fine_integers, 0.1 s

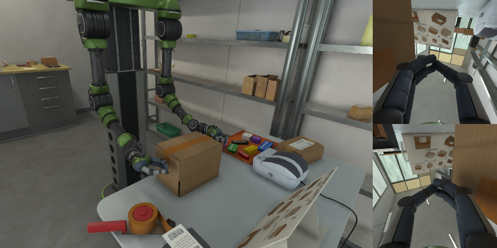R 584 -203 161, 93 36 0, -36 93 0, 0, tips 0 -4 144, 12 4 147, -12 6 146. L 583 195 161, 94 -35 0, 35 94 0, 0, tips 0 3 143, 12 -6 145, -12 -3 146. Base. Camera 1148 -639 666, -66 64 -39, 68 73 4
58353,-20297,16071,-2922,15498,2919,0,0,-372,14421,1151,423,14656,-1151,559,14564,58263,19504,16079,2853,15540,-2832,0,0,346,14322,1151,-561,14549,-1151,-331,14566,0,0,0

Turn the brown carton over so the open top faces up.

58133,-19317,15043,-2921,15497,2922,0,0,-342,14427,1151,217,14530,-1151,581,14592,57933,17890,15041,2856,15545,-2839,0,0,458,14367,1152,-632,14579,-1151,-305,14557,0,-16,1
